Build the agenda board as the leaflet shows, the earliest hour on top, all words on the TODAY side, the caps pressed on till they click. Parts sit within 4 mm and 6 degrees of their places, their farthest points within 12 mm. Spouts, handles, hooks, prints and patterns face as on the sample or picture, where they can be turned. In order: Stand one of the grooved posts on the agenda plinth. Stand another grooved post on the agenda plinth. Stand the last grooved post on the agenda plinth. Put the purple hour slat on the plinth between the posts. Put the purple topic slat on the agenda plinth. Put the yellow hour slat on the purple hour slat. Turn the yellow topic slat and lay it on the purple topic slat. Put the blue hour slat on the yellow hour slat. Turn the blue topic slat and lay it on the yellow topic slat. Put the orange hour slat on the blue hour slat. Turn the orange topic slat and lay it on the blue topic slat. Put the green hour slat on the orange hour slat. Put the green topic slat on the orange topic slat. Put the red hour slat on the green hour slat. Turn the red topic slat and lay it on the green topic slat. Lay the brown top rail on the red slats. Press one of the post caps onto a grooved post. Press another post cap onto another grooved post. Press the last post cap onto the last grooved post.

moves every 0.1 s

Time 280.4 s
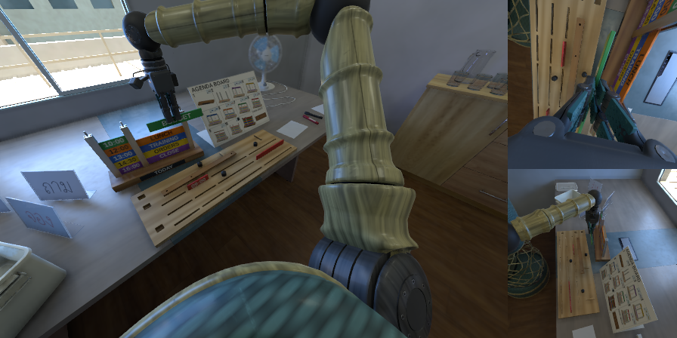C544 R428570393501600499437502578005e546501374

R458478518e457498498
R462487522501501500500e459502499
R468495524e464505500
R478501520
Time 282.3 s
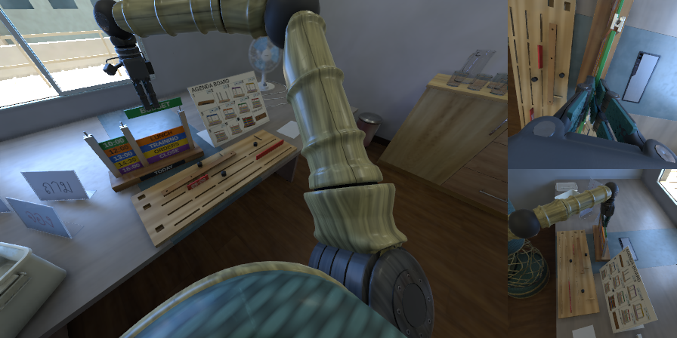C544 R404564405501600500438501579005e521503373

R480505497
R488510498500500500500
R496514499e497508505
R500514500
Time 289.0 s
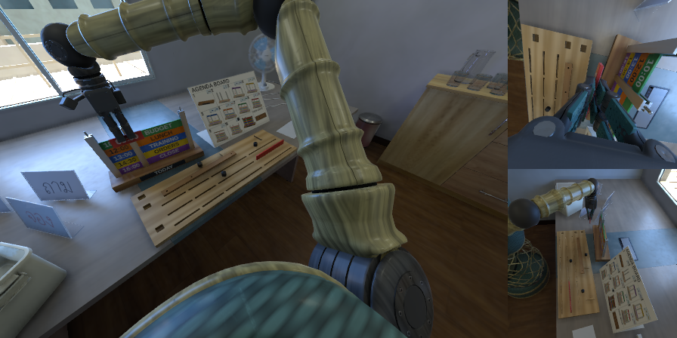C544 R396574369501600500437501578005e512497367

R457471508e461503488
R458476515500502501500e460506488
R462485523e462511492
R469494528e467515496
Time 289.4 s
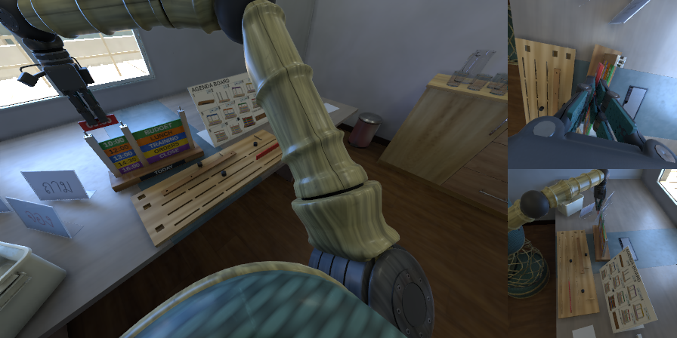C544 R376561375501600499439501580005e495500362

R481505522
R491511512
R498508505
hold
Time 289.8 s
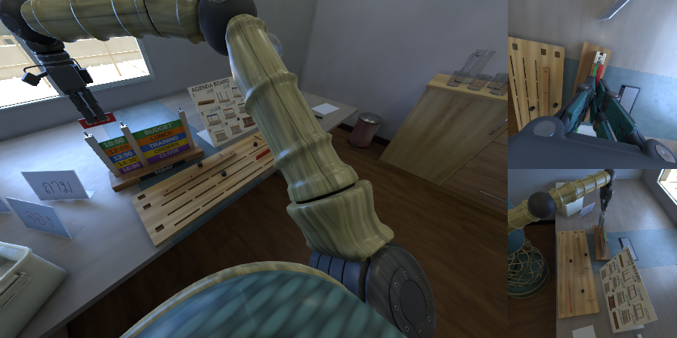C544 R370564381501600500440501580005e488504362

hold
hold
R500505500
R500510500
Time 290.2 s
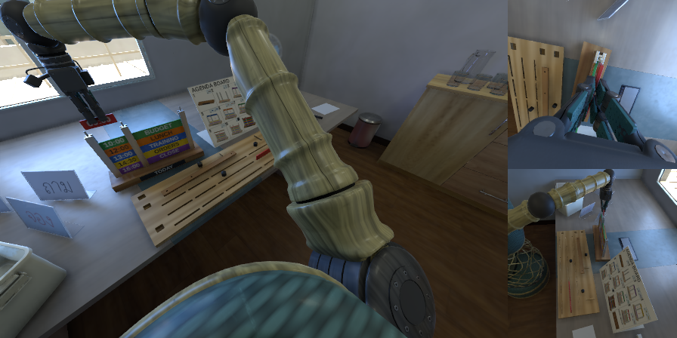C544 R370566382500600500439500580005e488504362

R501513500500499499500
R501512500
R500511500500500500500
R500509500
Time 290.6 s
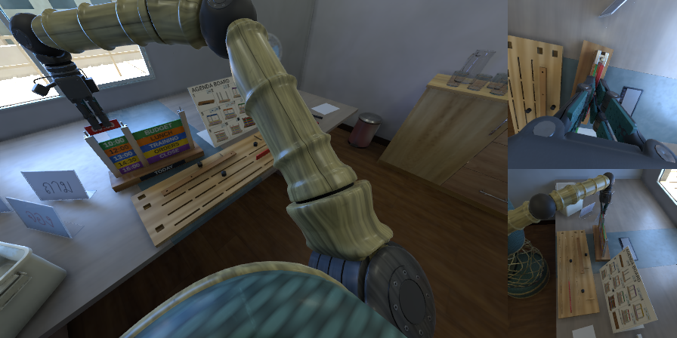C544 R370571382501600500439501579005e488506363

R500505500
hold
hold
R500507500
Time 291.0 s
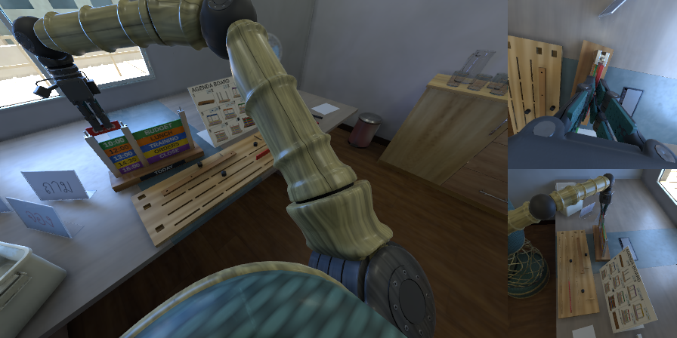C544 R370572382501600500439501579005e488506364

R500514500e501507505
R500516500
R500512500
R500506499
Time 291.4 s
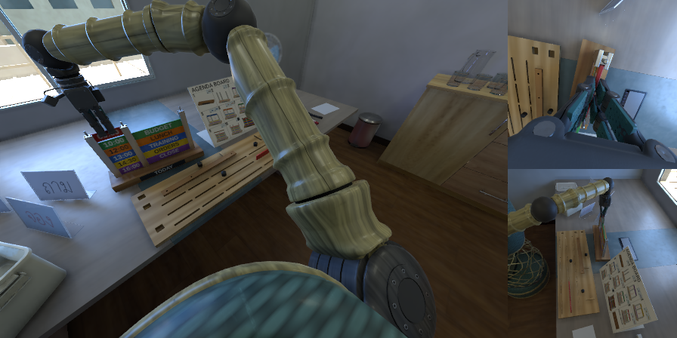C544 R370578382501600500439501579005e488508365

hold
hold
hold
R500499499500500500518
hold
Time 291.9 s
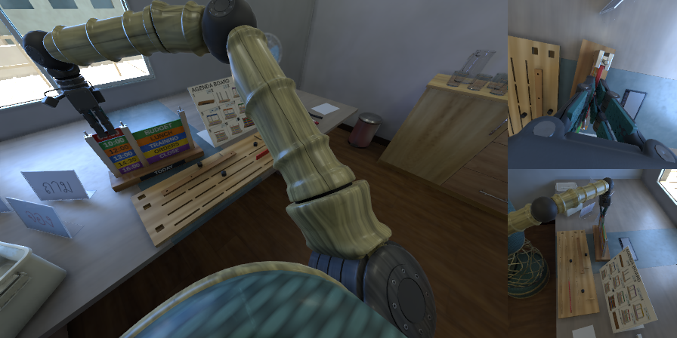C544 R370578382501600500439501579010e488509365

R500500500
hold
R500496500
R500489500
